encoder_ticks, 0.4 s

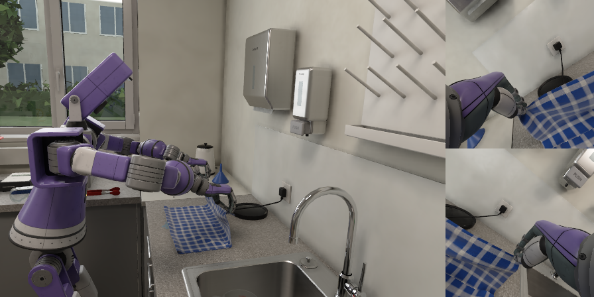R joints 102 47 -110 110 16 -59 95, 574 -153 1067, 42 0 -91, 91 0 42, 0, tips 17 43 122, 21 52 125, 3 47 126, -12 47 122. L joints 68 60 -65 107 21 -51 64, 579 254 1068, 42 0 -91, -91 0 -42, 0, tips 14 -39 125, 22 -49 125, 4 -50 125, -13 -47 122. Torso joints 523. Camera 220 -1231 1524, 28 94 -19, 96 -28 4
3213,2580,799,3301,2235,1373,3130,0,17,43,122,21,52,125,3,47,126,-12,47,122,2816,2727,1310,3270,2284,1470,2773,0,14,-39,125,22,-49,125,4,-50,125,-13,-47,122,523

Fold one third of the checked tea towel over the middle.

3188,2632,779,3437,2172,1289,3176,0,17,57,116,20,42,121,5,40,122,-12,47,122,2744,2810,1314,3406,2219,1443,2860,0,18,-71,110,19,-32,118,5,-43,121,-13,-48,122,524
